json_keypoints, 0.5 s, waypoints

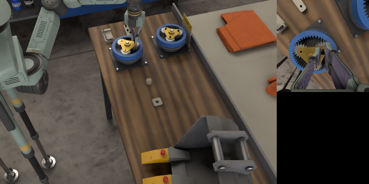R 733 111 116, 0 -1 -100, 77 -63 0, 9. Base. Camera 336 -988 1181, 22 58 -79, 94 -35 0
{"arm": {"points": [733.4, 111.5, 236.0, 721.8, 119.9, 116.0, 744.3, 101.6, 116.1]}, "base": [0.0, 0.0, 0.000]}

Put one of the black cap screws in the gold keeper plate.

{"arm": {"points": [734.1, 111.3, 227.9, 723.1, 119.2, 107.9, 744.4, 101.9, 108.0]}, "base": [0.2, 0.1, 0.000]}
